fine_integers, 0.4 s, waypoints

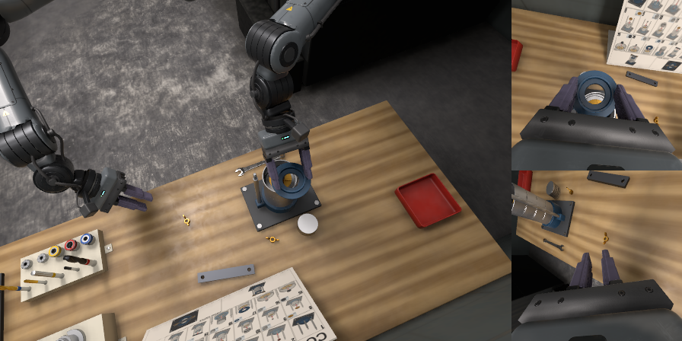R 537 -419 144, 30 57 -76, 43 -80 -42, 22. L 662 -53 235, 64 -4 -77, -6 -100 0, 67. Base. Camera 881 -185 821, -41 10 -90, 37 93 -7
53667,-41879,14449,-24883,-4662,-5753,2151,66208,-5301,23519,29313,-905,10636,6710,0,0,0

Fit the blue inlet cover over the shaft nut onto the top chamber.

53140,-51351,12449,-22925,-12386,-7330,2150,62608,-6241,23119,29399,-533,10738,5746,-1,23,9
